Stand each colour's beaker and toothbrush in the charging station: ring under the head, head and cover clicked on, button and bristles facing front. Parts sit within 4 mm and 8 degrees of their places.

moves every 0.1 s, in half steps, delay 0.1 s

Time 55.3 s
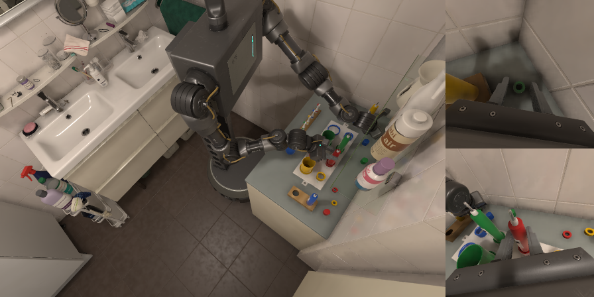C561 R592748362583553485482500402027e471733368 L660772402565574514521500402044e571700440

hold
hold
R500500500500500500517 L500500500500500500474
hold
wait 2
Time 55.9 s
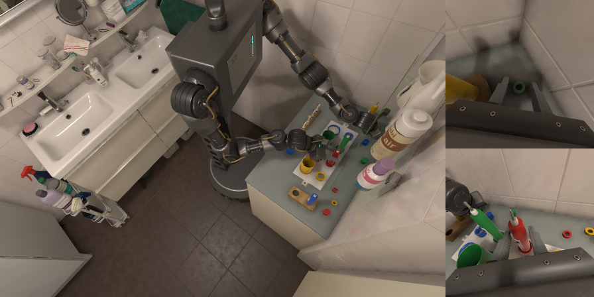C561 R592748362583553485482500402043e470733368 L660772402565574514521500402044e571699440

hold
hold
hold
hold
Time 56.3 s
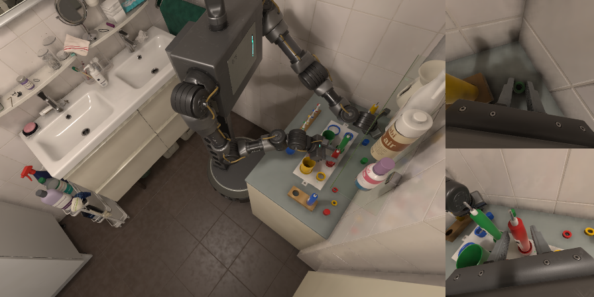C561 R592748362583553485482500402044e470733368 L660772402565574514521500402022e571699440

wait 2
R494488503 L498490498500502500500
R486466504500498502500 L493476495500506500500
R469452509501494508500 L486462488500512500500
R446452516503484520500 L475454481500520500500
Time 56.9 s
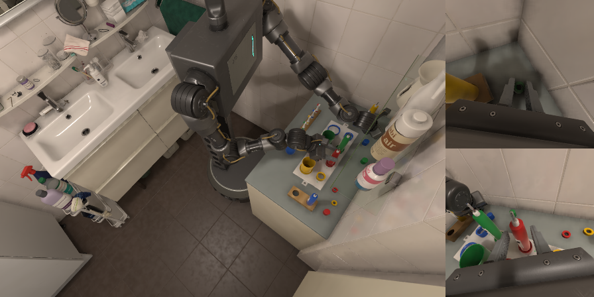C561 R591746362583553485482500402044e470733368 L659770402565575513519500402022e570702442

R419460526504480528536 L463448471500528500500
R400470533503478532500 L452444464500532500500
R389480546501482532500 L441436458500536500500
R388492552500486530500e464502445 L433432457500540500500
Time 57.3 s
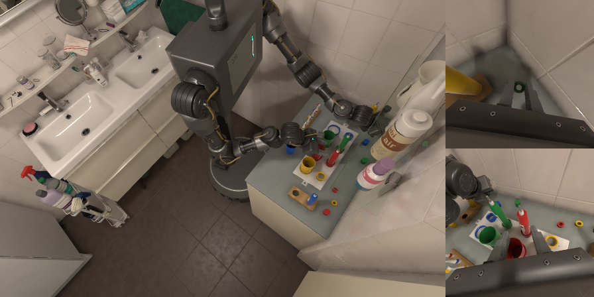C561 R577738367575566496494500400044e465734368 L653761397566575502502500400022e568710454

R398506551500492526500e468496416 L427432456500542500500
R416516547501496520500e477490423 L425432454500542500500
R435524540500500512500e488484419 L421432457500540500500
R449534538501502510500e496484428 L417430459500540500500
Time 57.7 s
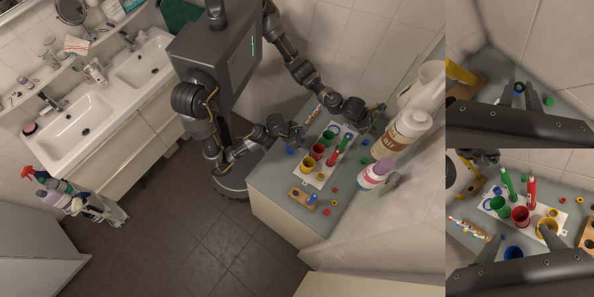C561 R557737377563578500500500400080e459733353 L639747388564575483475500403022e565716463

R462538532501504508500e505482435 L412432464500540500500
R471542526501504506500e514478441 L409432469500540500500
R481544519501506504500 L411442474500538500500
R486548514503506504500 L420452481500532500500
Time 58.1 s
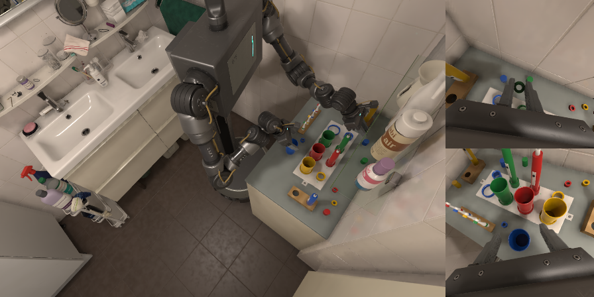C561 R549744383559581498498500400080e461728338 L621733381558575467450500414022e560720465

R494544511502508502500 L436468489500524500500
R497538508500508502500 L455490496500516500500
R500526502 L476502499500510500500
L490504499
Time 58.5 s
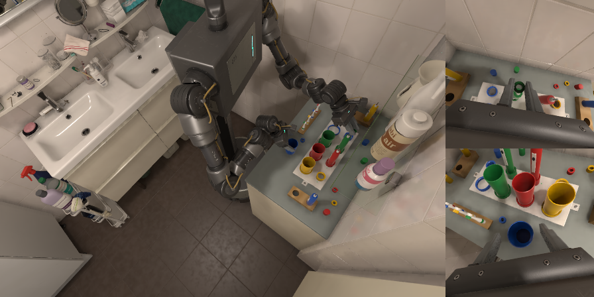C561 R548752384558581495492500400080e470721326 L608727379551575457435500424022e553723465

hold
hold
hold
R502514500500502500500 L502512500
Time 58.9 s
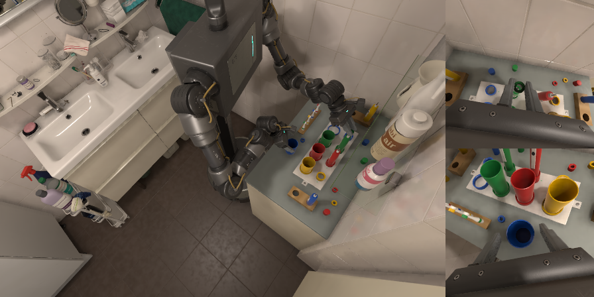C561 R547754385557582495492500400080e471721325 L607727379550574456434500425022e551724465

R504528501500504500500 L502522500
R506540499 L502530500
R506542499 L502530500
R504530499 L500528500
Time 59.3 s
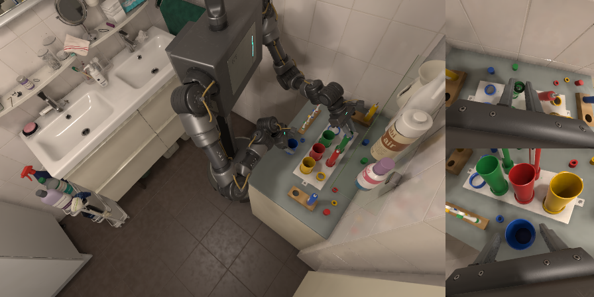C561 R548759385557582494490500401080e478716321 L607731379550574456434500425022e550725466

L498524500
L498520502
L500514502
L500508500
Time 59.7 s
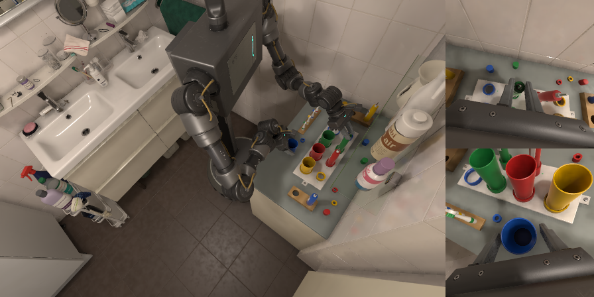C561 R549762385557582494490500400080e481714319 L607736379550574456434500425022e549726467

hold
hold
hold
R500500498500500500473 L500500500500500500518
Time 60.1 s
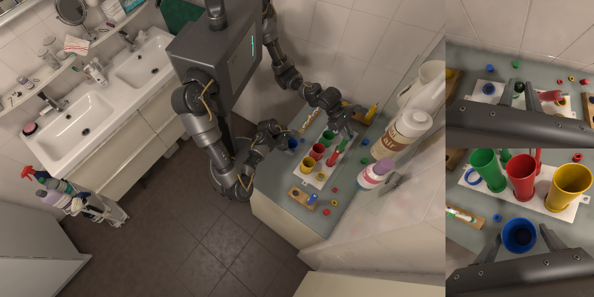C561 R549762385557582494490500400080e481714319 L607737379550574456434500425022e548726467

hold
R500500500
hold
hold
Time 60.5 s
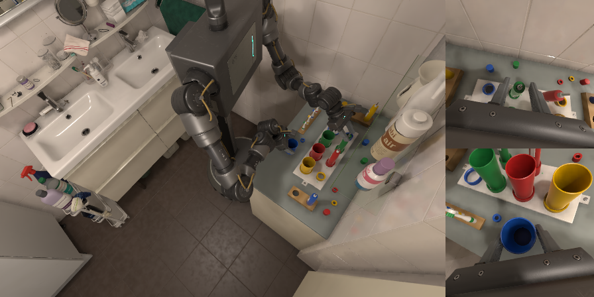C561 R549762385557582494490500400057e481714319 L607737379550574456434501425040e549726467

hold
R500498500 L500496500
R500494500 L500478500
R500488500 L504458499500498500500
R503484504500502500500 L528458496498490498500
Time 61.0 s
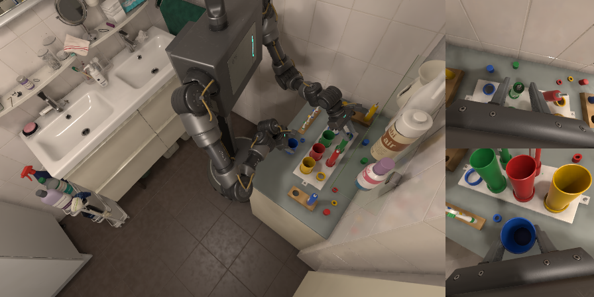C561 R549762385557582494490500400056e480714320 L607734379550574456434500425040e549726467

R507482507500506500500 L556476494495484497506
R514482510500508500500 L582506496495486497500
R520482515500508500500 L595532500498492498500
R523482517500508500500 L588552506502504502500
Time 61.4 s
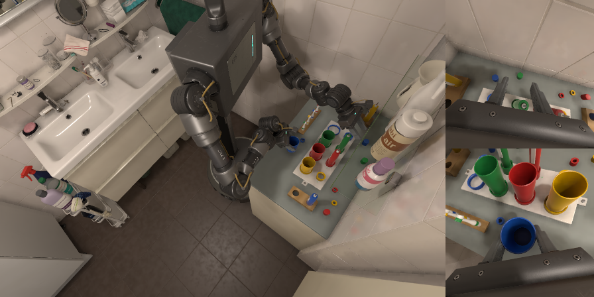C561 R550759386557582492487500401056e478718324 L619731378555572459440500420046e555722464

R525480521500508498500 L572558512505514505500
R530482524500508498500 L553562515507524507500
R534482525500506500500 L541564516509530509500
R539484529500506500500 L533562516512534510500
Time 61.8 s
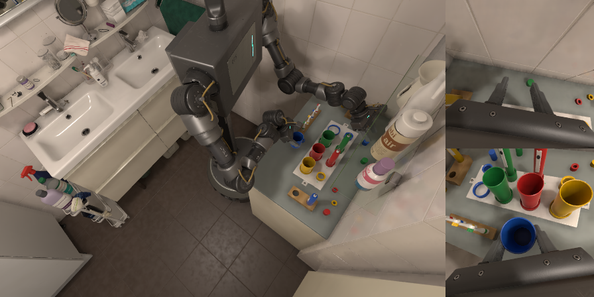C561 R556755390557582489481500402056e483720330 L632742380548576456432500426046e551721456

R539484529500506500500 L527556516512534510500
R540484529 L518550514512536510500
R540486529500502500500 L514548514514536510500
R542486528500502500500 L510542513513536508500
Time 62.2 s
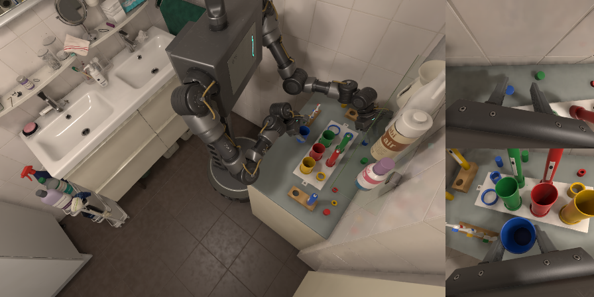C561 R563752396556582488478500402056e488721339 L637754383531582453417500445046e555717450

R545486530 L508540513515536508500
R547488532 L506538513515536506500
R549488531500498500500 L504538512515536506500
R551490531500494500500 L501538508513532504500
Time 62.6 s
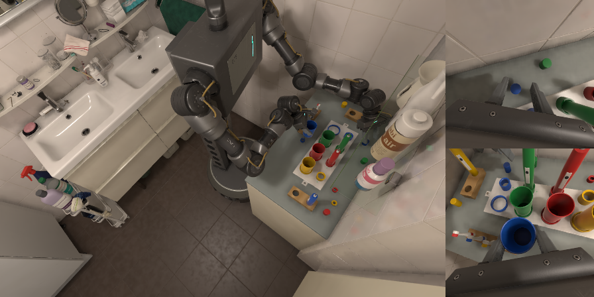C561 R573750402556582487478500403056e495721348 L639762385516588456406500467046e566710450

R555492530500492498500 L501538506513528504500
R557496528500490498500 L499540504
R560498526502488500500 L500538502504506501500
R562504523502484500500 L498526500
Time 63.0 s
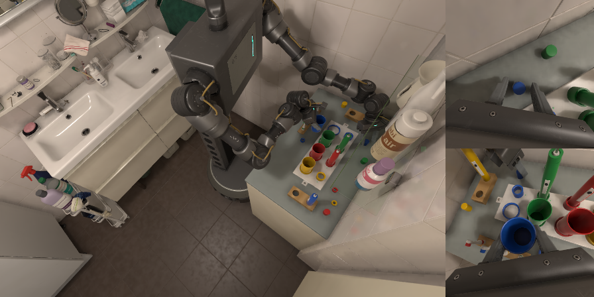C561 R584749407557582490483500401056e501719355 L639770386507591460402500482046e575702450

R563508519500482500500 L500508500
R564514511500480498500
R561518503500480498500
R552522495500480500500e523484503
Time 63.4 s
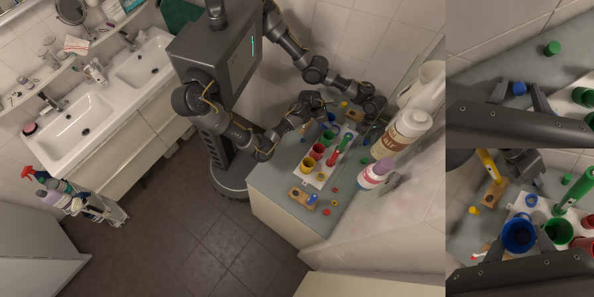C561 R596751411557582497495500400056e506717362 L639772386507591460402500483046e576701450

R545524491500480500500
R537520493500482500500
R532514495500486500500
R518508499
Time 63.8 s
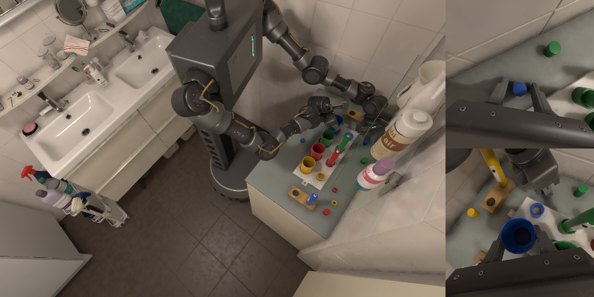C561 R605755409557582505508500400056e510714363 L639772386507591460402500482046e576702450

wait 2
R500498500
hold
R500502500
R502506498
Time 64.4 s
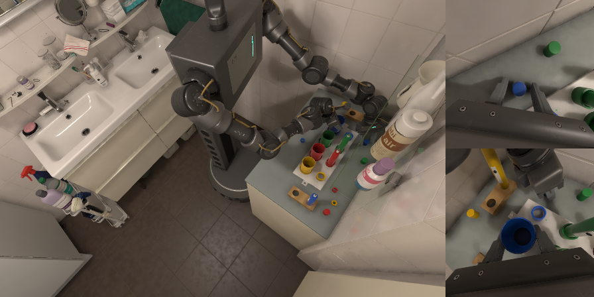C561 R607756409557582506510500400056e512713364 L639772386507591460402500482046e576702450

R501512496
R500514498
R498518500
R498516500
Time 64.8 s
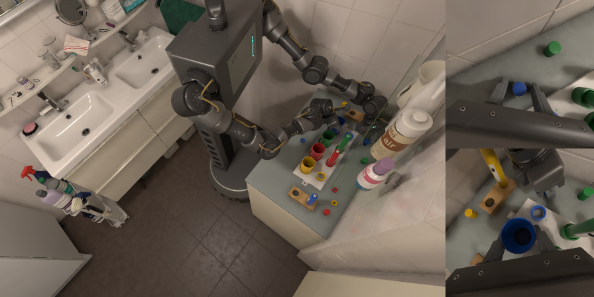C561 R607758409557582506510500400056e512713363 L639772386507591460402500482046e576702450

R500512500
hold
R500502500
hold
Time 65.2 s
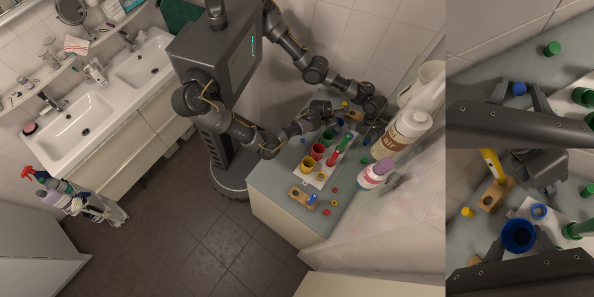C561 R607760409557582506510500400056e512713363 L639772386507591460402500482046e576702450

hold
R500500500500500500518 L500500500500500500469
hold
hold
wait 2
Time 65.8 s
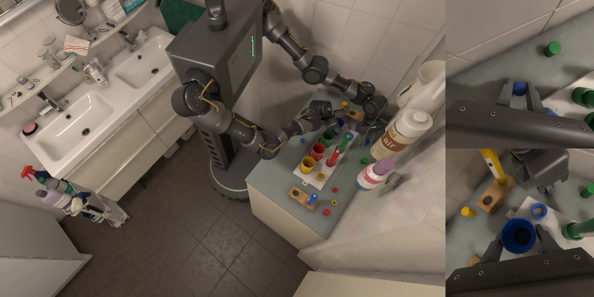C561 R607760409557582506510500400071e512713363 L639772386507591460402500482026e576702450

hold
R492488499 L498488500500496500500
R482468499 L496470501500488500500
R468450488501492496500 L490456499500478500500
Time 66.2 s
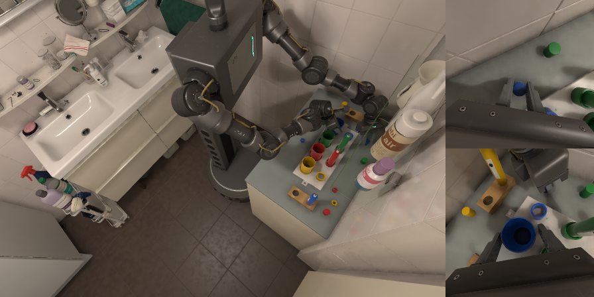C561 R606759409557582506510500400074e512713363 L639771386508592460402500481025e575702450

R458438472502478488500 L480448503500470500500
R448440447503470481500e434534435 L469446507500466500500
R443442427505468479500e425532428 L459444508500462500500
R439452416505474479500e423528430 L447444510500460500500
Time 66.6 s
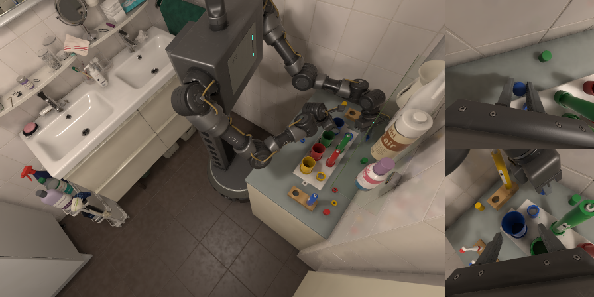C561 R598747402563576516524500403074e503718356 L635760387516591463408500461025e565710450

R439460412505480481500e423522430 L435446511500460500500
R436468408506488485500e423514426 L420450518500462500500
R436472404506496487500e418506425 L406454520500464500500
R434480404506504487500 L394462519500468500500
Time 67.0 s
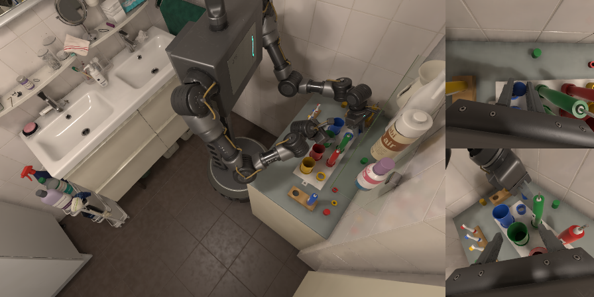C561 R586740385569568526535500406074e488723342 L621750390525591468422500438025e550720450

R433486403505512489500 L387474518500472500500
R431492401503520492500 L383488519500480502500
R431498401503526492500 L384500521500488502500
R432506407501532494500 L383510519
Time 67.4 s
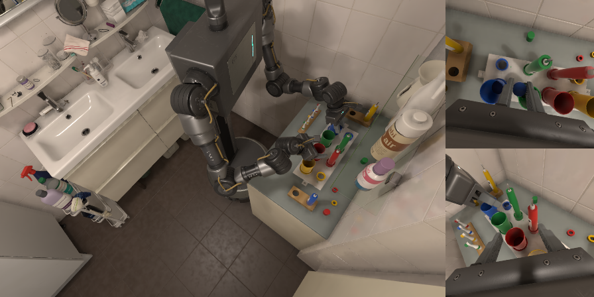C561 R572737365576562521526500403074e469723330 L599745394531591473434500425025e537727458

R435514412499538496500 L383518519502502500500
R440520422499540496500 L383528517500510500500e442522557
R448526433500538498500 L387538518500516502500
R462528447500534500500 L391544516500522502500
